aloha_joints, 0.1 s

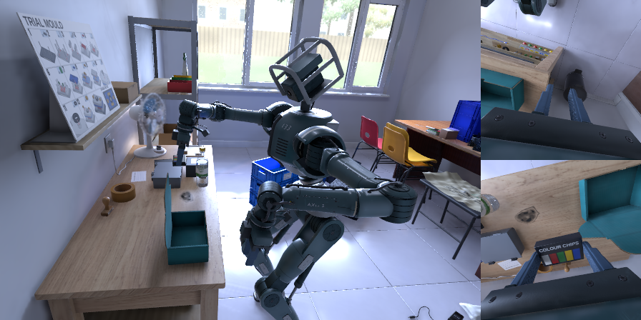R joints 93 16 -77 82 -100 98 -115, 530 -34 260, 20 1 -98, 0 100 1, 80. L joints 91 103 -94 121 90 -76 18, 331 442 153, 18 -9 -98, 1 100 -9, 30. Torso joints 359. Base. Camera 493 1041 703, -18 -90 -38, -98 18 6
[1.592, 1.789, -1.649, 2.109, 1.568, -1.323, 0.314, 0.27, 1.617, 0.278, -1.348, 1.433, -1.747, 1.718, -2.015, 0.72, 0.359, 0.000, 0.000, 0.000]

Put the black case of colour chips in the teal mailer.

[1.592, 1.788, -1.648, 2.110, 1.567, -1.323, 0.315, 0.27, 1.617, 0.279, -1.348, 1.433, -1.747, 1.718, -2.015, 0.70, 0.359, -0.011, 0.028, 0.000]
